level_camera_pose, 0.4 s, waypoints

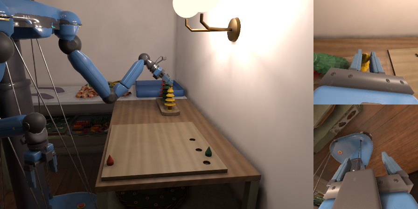R -439 513 721, 0 100 0, -31 0 -95, 94. L 91 265 1370, 76 64 -10, -13 0 -99, 26. Base. Camera 1276, 0 29 96, 100 -1 0
R390628430500600500469500405094 L523566592576564490487500401026 B500500500

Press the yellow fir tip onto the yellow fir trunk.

L523568592576564490487500401000
